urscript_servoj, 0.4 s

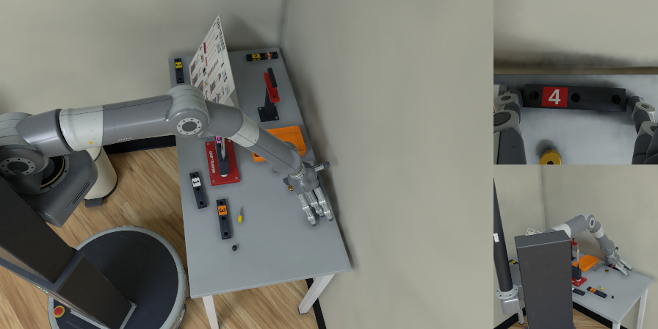R joints 52 82 -3 58 -8 12 100, 531 -658 760, 26 -43 -87, -86 -51 0, 152, tips 0 -93 176, 30 125 157, 0 91 178, -30 124 157. Torso joints 874. Base. Camera -211 -670 1981, 51 20 -84, 40 -92 3
servoj([0.9040, 1.4286, -0.0523, 1.0176, -0.1468, 0.2031, 1.7441])
rq_move(0)
set_thumb([0.000, -0.093, 0.176])
set_index([0.030, 0.125, 0.157])
set_middle([0.000, 0.091, 0.178])
set_ring([-0.030, 0.124, 0.157])
set_torso([0.874])
set_base([0.000, 0.000, 0.0000])

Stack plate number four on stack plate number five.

servoj([0.9015, 1.4322, -0.0559, 1.0130, -0.1470, 0.2062, 1.7458])
rq_move(26)
set_thumb([0.000, -0.081, 0.176])
set_middle([0.000, 0.079, 0.178])
